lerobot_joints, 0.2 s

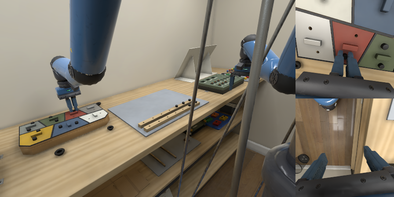R joints 20 9 103 0 -112 28, 456 -353 88, 0 0 -100, 74 67 0, 94. L joints 33 32 62 0 -94 -3, 537 509 56, 0 0 -100, -50 87 0, 13. Torso joints 777. Base. Camera -189 230 364, 92 -13 -38, -16 -98 -6
{"right_j1.pos": 20.1, "right_j2.pos": 8.8, "right_j3.pos": 102.9, "right_j4.pos": 0.2, "right_j5.pos": -111.8, "right_j6.pos": 27.8, "right_grip.pos": 100, "left_j1.pos": 32.7, "left_j2.pos": 32.0, "left_j3.pos": 62.2, "left_j4.pos": 0.2, "left_j5.pos": -94.2, "left_j6.pos": -2.7, "left_grip.pos": 13, "t1.pos": 777.2, "forward.pos": 0.0, "left.pos": 0.0, "turn_left.pos": 0.0}

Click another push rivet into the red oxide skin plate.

{"right_j1.pos": 20.1, "right_j2.pos": 8.8, "right_j3.pos": 102.9, "right_j4.pos": 0.1, "right_j5.pos": -111.8, "right_j6.pos": 27.8, "right_grip.pos": 100, "left_j1.pos": 32.7, "left_j2.pos": 32.1, "left_j3.pos": 61.9, "left_j4.pos": 0.2, "left_j5.pos": -93.9, "left_j6.pos": -2.7, "left_grip.pos": 0, "t1.pos": 777.3, "forward.pos": 0.0, "left.pos": 0.0, "turn_left.pos": 0.0}
